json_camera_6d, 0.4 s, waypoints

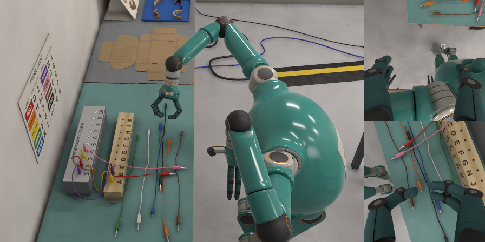R -71 -13 1920, -16 94 29, -95 -23 21, 22, tips 0 -20 129, 12 19 130, -12 18 130. L 159 174 1418, 0 72 69, 4 -69 72, 126, tips 0 75 145, 12 -74 147, -12 -74 147. Base. Camera 1449, 0 -73 -69
{"right": {"position": [-0.071, -0.013, 1.920], "rotation": [-0.264, 0.242, -0.934, -0.951, -0.229, 0.209], "gripper": 0.022, "thumb": [0.000, -0.020, 0.129], "index": [0.012, 0.019, 0.130], "middle": [-0.012, 0.018, 0.130]}, "left": {"position": [0.159, 0.174, 1.418], "rotation": [-0.999, -0.027, 0.030, 0.040, -0.689, 0.724], "gripper": 0.126, "thumb": [0.000, 0.075, 0.145], "index": [0.012, -0.074, 0.147], "middle": [-0.012, -0.074, 0.147]}, "base": [0.000, 0.000, 0.000]}

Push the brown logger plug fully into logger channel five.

{"right": {"position": [-0.001, 0.027, 2.001], "rotation": [-0.174, 0.674, -0.717, -0.985, -0.119, 0.128], "gripper": 0.022, "thumb": [0.000, -0.021, 0.130], "index": [0.012, 0.019, 0.131], "middle": [-0.012, 0.018, 0.130]}, "left": {"position": [0.158, 0.174, 1.418], "rotation": [-0.999, -0.027, 0.030, 0.040, -0.689, 0.724], "gripper": 0.126, "thumb": [0.000, 0.075, 0.145], "index": [0.012, -0.074, 0.147], "middle": [-0.012, -0.074, 0.147]}, "base": [0.000, 0.000, 0.000]}
